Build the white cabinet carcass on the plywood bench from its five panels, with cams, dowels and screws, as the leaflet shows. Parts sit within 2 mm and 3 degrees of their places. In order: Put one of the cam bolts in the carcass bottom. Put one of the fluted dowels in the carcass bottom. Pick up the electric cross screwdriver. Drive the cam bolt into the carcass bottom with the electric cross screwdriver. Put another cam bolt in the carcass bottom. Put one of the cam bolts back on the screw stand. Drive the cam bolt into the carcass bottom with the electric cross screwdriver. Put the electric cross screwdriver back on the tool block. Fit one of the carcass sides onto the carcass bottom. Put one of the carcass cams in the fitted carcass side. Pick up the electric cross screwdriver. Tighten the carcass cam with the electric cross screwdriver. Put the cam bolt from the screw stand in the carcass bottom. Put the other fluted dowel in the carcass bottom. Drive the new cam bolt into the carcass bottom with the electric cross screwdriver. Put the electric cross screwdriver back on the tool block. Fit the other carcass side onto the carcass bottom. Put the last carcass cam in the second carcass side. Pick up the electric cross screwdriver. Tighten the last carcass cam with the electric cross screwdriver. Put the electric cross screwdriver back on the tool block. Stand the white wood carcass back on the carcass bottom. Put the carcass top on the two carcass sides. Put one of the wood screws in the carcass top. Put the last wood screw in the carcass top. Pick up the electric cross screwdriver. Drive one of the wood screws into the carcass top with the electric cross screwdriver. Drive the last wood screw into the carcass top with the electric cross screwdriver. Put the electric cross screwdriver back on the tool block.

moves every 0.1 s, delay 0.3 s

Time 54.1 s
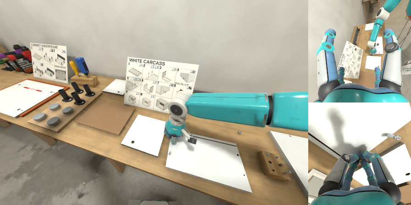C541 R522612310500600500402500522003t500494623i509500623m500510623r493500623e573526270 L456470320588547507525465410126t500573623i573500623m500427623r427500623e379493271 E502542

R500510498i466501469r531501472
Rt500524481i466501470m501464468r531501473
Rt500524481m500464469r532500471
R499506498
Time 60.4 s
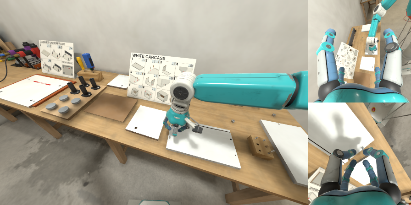C542 R522595310501600499402501522027t500480623i520500624m500520623r480500624e582520272 L456470320588547506525464410126t500573623i573500623m500427623r427500623e379492271 E502542

B500504555
B499506561
L500498497 B499508563
B499510567
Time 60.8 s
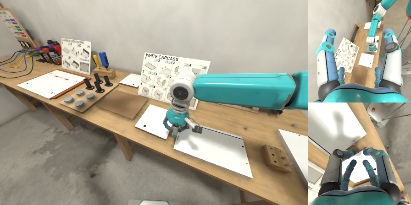C541 R522595310501600500402501522027t500480623i520500624m500520623r480500624e582520272 L456470320588547506525465410126t500573623i573500623m500427623r427500623e380493274 E502542

B499512573
R499499501 B499514579
L499499499 B500516581
B501519580
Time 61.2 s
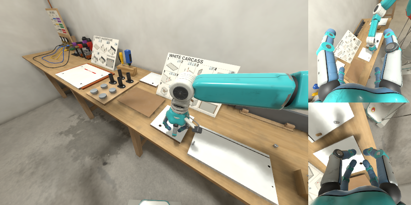C541 R522595310501600500402501522027t500480623i520500624m500520623r480500624e583520272 L456470320588547506525465410126t500573623i573500623m500427623r427500623e380493274 E502542

R499499500 B501522578
B501524576
B501526573
L500498499 B500530567
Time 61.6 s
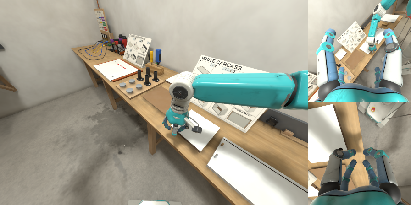C541 R522595310501600500402501522027t500480623i520500624m500520623r480500624e583520272 L455470320588547507525465410126t500573623i573500623m500427623r427500623e380493275 E502542

B499532565
B499534565
B499537563
B499539553
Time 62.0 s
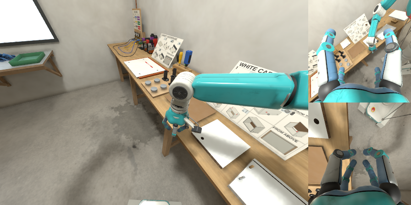C541 R522595310501600500402501522027t500480623i520500624m500520623r480500624e582520272 L455470320588547507525465410126t500573623i573500623m500427623r427500623e380493274 E502542

B499542539
B498544532
R501499499 B497546528
L500499499 B497547523
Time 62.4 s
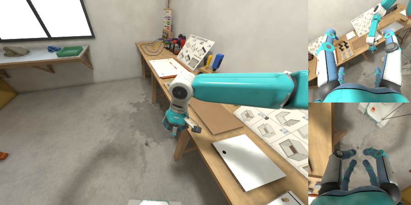C541 R522595310501600500402501522027t500480623i520500624m500520623r480500624e582520273 L455470320588546507525465410126t500573623i573500623m500427623r427500623e380493273 E502542

B497548522
B497550511
R501499500 L501499500
B498551497
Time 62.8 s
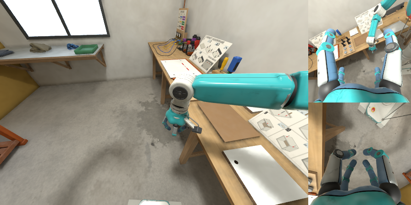C541 R522595310501600500402501522027t500480623i520500624m500520623r480500624e582520273 L455470320588547507525465410126t500573623i573500623m500427623r427500623e379493272 E502542

B503551497
B511552488
L500500503 B517552481
B522551480
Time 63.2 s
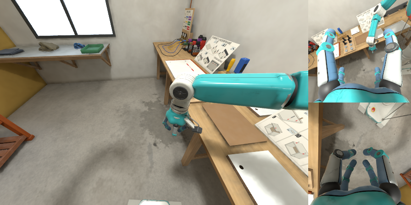C541 R522595310501600500402501522027t500480623i520500624m500520623r480500624e581520273 L456470320588547507525465410126t500573623i573500623m500427623r427500623e379493272 E502542

B528551479
B534550478
R500499499 B539549478
B544548478
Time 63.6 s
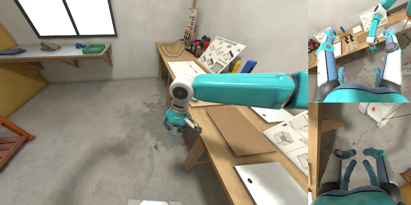C541 R522595310501600500402501522027t500480623i520500624m500520623r480500624e581520272 L456470320588547507525465410126t500573623i573500623m500427623r427500623e379492269 E502542

B548547478
B553546478
B558545477
B561544477
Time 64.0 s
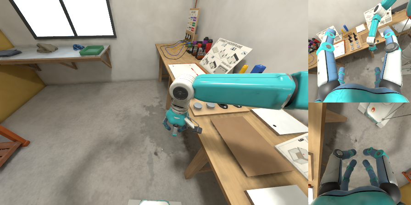C541 R522595310501600500402501522027t500480623i520500624m500520623r480500624e581520271 L456470320588547507525465410126t500573623i573500623m500427623r427500623e379492268 E502542

R501499501 B564543478
B567542478
B568540477
B569539477
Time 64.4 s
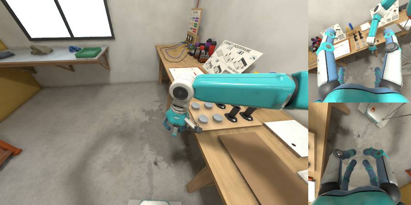C541 R522595310501600500402501522027t500480623i520500624m500520623r480500624e581520271 L456470320588547507525465410126t500573623i573500623m500427623r427500623e379493268 E502542

B570538477
L501499500 B569537477
B569535477
B568534477
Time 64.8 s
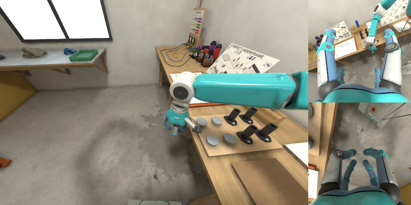C541 R522595310501600500402501522027t500480623i520500624m500520623r480500624e581520270 L456470320588547507525465410126t500573623i573500623m500427623r427500623e379492267 E502542

B567533477
B564532478
B561531478
B558530477
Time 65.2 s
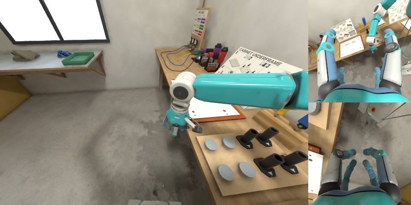C541 R522595310501600499402501522027t500480623i520500624m500520623r480500624e581520270 L456470320588547506525465410126t500573623i573500623m500427623r427500623e379492267 E502542

B554529477
B549528477
B544527477
B539526477
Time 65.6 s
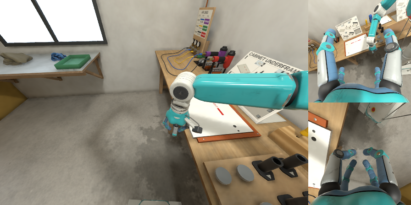C541 R522595310501600499402501522027t500480623i520500624m500520623r480500624e581520271 L456470320588547506525465410126t500573623i573500623m500427623r427500623e379492268 E502542

B535526477
B529525477
B523525477
B516525477
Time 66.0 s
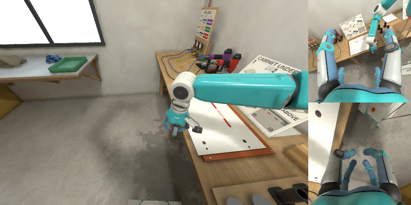C541 R522595310501600499402501522027t500480623i520500624m500520623r480500624e581520272 L456470320588547506525465410126t500573623i573500623m500427623r427500623e379492269 E502542

B509524476
B503524476
hold
hold
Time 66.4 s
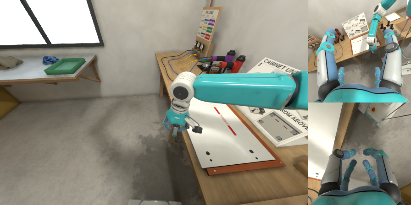C542 R522595310501600499402501522027t500480623i520500624m500520623r480500624e581520273 L456470320588547506525465410126t500573623i573500623m500427623r427500623e379492270 E502542

hold
hold
hold
hold
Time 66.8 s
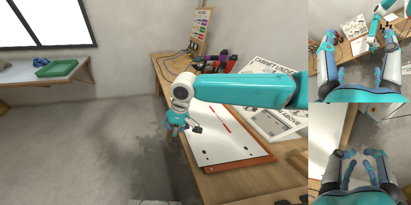C541 R522595310501600500402501522027t500480623i520500624m500520623r480500624e581520274 L456470320588547506525465410126t500573623i573500623m500427623r427500623e379492271 E502542

hold
hold
B500500500
B500500496
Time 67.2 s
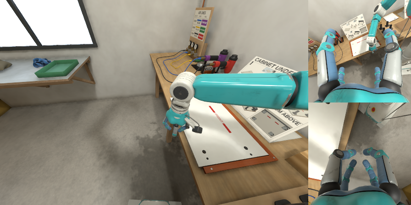C541 R522595310501600500402501522027t500480623i520500624m500520623r480500624e581520274 L456470320588547506525465410126t500573623i573500623m500427623r427500623e379492271 E502542

B498500488
B498500475
R501498497 B500499459
L502498499 B501498448
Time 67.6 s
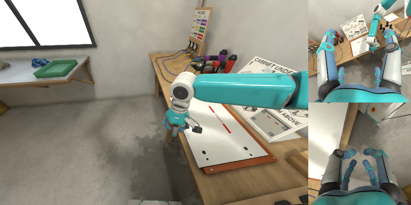C542 R522595310501600499402501522027t500480623i520500624m500520623r480500624e581520274 L456470320588547506525465410126t500573623i573500623m500427623r427500623e379492270 E502542

B502497438
L501500502 B503496429
R501499499 B504494427
B504491428
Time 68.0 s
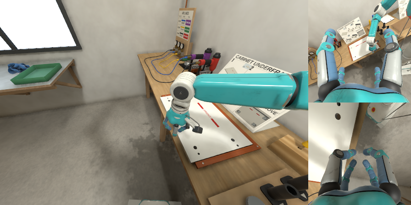C541 R523595310501600500402501522027t500480623i520500624m500520623r480500624e580520276 L456470320588547507525465410126t500573623i573500623m500427623r427500623e378493269 E502542

L501499500 B504488430
L501499500 B504486434
B504483441
R499498499 B504481448
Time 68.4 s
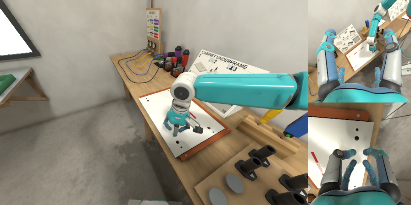C541 R523595310501600500402501522027t500480623i520500624m500520623r480500624e580520276 L456470320588547506525465410126t500573623i573500623m500427623r427500623e378493268 E502542

B504479459
B504477468
L499499499 B503476479
B502475494
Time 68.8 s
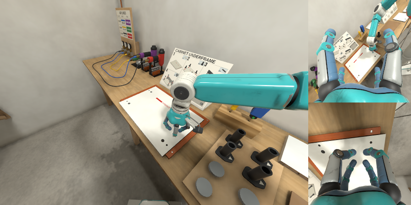C541 R523595310501600500402501522027t500480623i520500624m500520623r480500624e581520275 L456470320588547506525465410126t500573623i573500623m500427623r427500623e378493270 E502542

hold
R499498498
hold
L500499500
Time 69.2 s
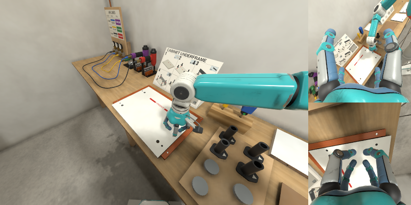C541 R523595310501600499402501522027t500480623i520500624m500520623r480500624e582520274 L456470320588547506525465410126t500573623i573500623m500427623r427500623e379492271 E502542

hold
hold
hold
hold
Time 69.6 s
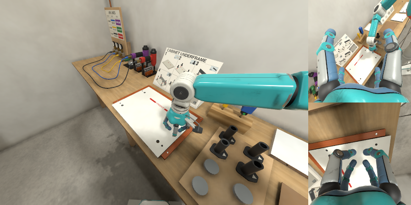C541 R523595310501600499402501522027t500480623i520500624m500520623r480500624e581520274 L456470320588547506525465410126t500573623i573500623m500427623r427500623e379492271 E502542

hold
R507494501500501500500t500497500i503500499m500503500r497500499 B500500500
R516489504500503500500t500489500i511500499m500511500r488500499
R528483507500506500500t500481500i519500500m500520500r480500500
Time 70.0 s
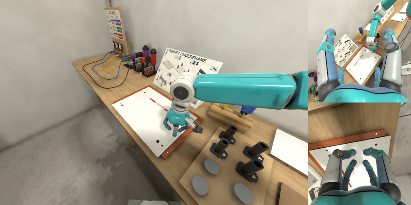C541 R523595310501600500402501522027t500480623i520500624m500520623r480500624e581520274 L456470320588547506525465410126t500573623i573500623m500427623r427500623e379493271 E502542

R534478509500507500500t500478500i523500500m500523500r477500500
R540475511500508500500
R541474511500508500500
R542473511500509500500
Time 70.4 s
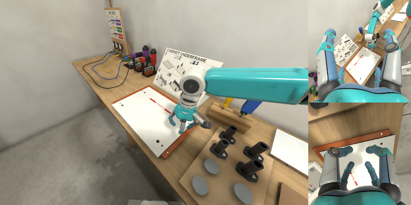C541 R531590313501600500404501528053t500466623i532500623m500532623r467500623e588519274 L456470320588547506525465410126t500573623i573500623m500427623r427500623e379493271 E502542

R542473512500509500500
R542473512500508500500
R542473512500508500500
R541472512500509500500
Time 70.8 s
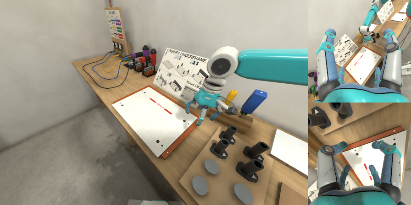C541 R549579318501600500408501540077t500455623i545500623m500545623r455500623e602513273 L456470320588547506525465410126t500573623i573500623m500427623r427500623e379493271 E502542

R542472511500509500500
R542472512501508500500
R541472512500508500500
R542472511500509500500
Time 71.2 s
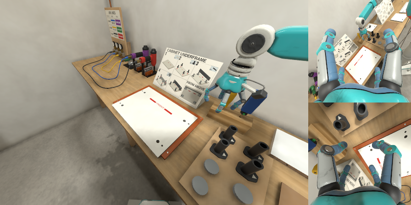C541 R567568324500600499414501552077t500455623i546500623m500545623r455500623e614505271 L456470320588547506525465410126t500573623i573500623m500427623r427500623e379493271 E502542

R542475510500508500500
R544478509500508500500
R545482507500508500500e513484494
R543490505500507500500e511488493
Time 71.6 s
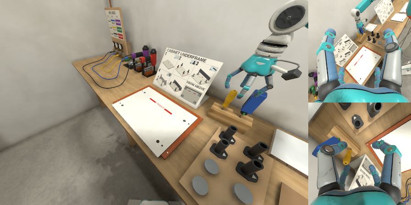C541 R586556330500600500422500562077t500455623i546500623m500545623r455500623e622498268 L456470320588547506525465410126t500573623i573500623m500427623r427500623e379493271 E502542

R537498503501506500500e508494494
R524505501501504500500
R512508500500502499500
R504505499
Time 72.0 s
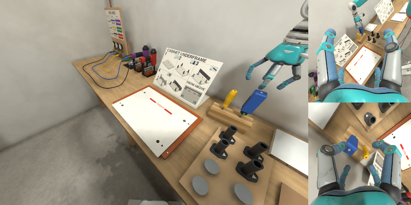C541 R604551333500600500429500570077t500455623i546500623m500545623r455500623e628491265 L456470320588547506525465410126t500573623i573500623m500427623r427500623e379493271 E502542

hold
R500499499
hold
hold
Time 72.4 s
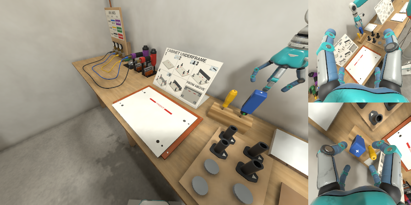C541 R609553334500600500431500572077t500455623i546500623m500545623r455500623e629492264 L456470320588547506525465410126t500573623i573500623m500427623r427500623e379493271 E502542

hold
hold
hold
hold
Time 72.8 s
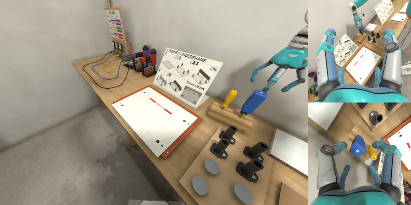C541 R609553334500600500431500572077t500455623i546500623m500545623r455500623e629492264 L456470320588547506525465410126t500573623i573500623m500427623r427500623e379493271 E502542

R501504500500498501500
R503510501500495501500
R504517501500493500500
R503520500501494500500
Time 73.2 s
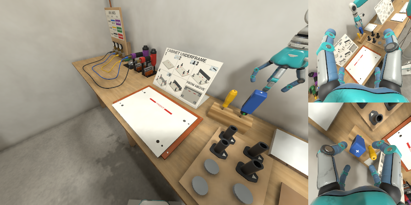C541 R609554334500600500431500572077t500455623i546500623m500545623r455500623e629492264 L456470320588547506525465410126t500573623i573500623m500427623r427500623e379493271 E502542

R502517500501496500500
R501512499
hold
R500500499
